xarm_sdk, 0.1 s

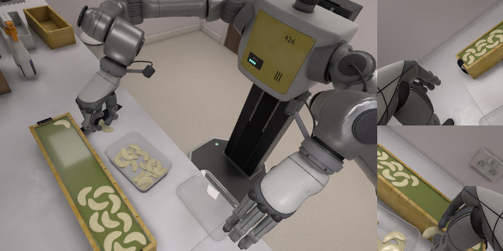R 701 -89 123, 0 7 -100, 99 15 1, 3, tips 17 38 123, 18 66 123, 7 48 70, -11 46 62. L 595 318 208, 0 0 -100, -100 0 0, 104, tips 9 10 133, 25 -112 135, 7 -113 135, -11 -113 131. Camera 856 344 632, -51 -45 -74, -76 63 14
right.set_servo_cartesian([701.3, -88.6, 122.8, 179.4, -4.1, 98.5])
right.set_gripper_position(26)
right.move_thumb(17.5, 37.5, 122.9)
right.move_index(18.4, 65.9, 123.5)
right.move_middle(6.9, 47.9, 69.9)
right.move_ring(-11.3, 45.7, 62.0)
left.set_servo_cartesian([595.0, 318.0, 208.0, 179.8, 0.0, -90.0])
left.set_gripper_position(850)
left.move_thumb(8.8, 9.9, 133.1)
left.move_index(24.9, -112.5, 134.8)
left.move_middle(6.5, -112.6, 135.3)
left.move_ring(-11.3, -113.2, 131.3)

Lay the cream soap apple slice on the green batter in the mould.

right.set_servo_cartesian([748.9, -69.6, 127.8, 178.2, -5.6, 98.6])
right.set_gripper_position(0)
right.move_thumb(17.3, 42.3, 120.9)
right.move_index(19.2, 61.2, 121.7)
right.move_middle(6.9, 47.9, 69.8)
right.move_ring(-11.3, 45.8, 61.9)
left.set_servo_cartesian([594.8, 318.3, 208.0, 179.9, -0.1, -90.0])
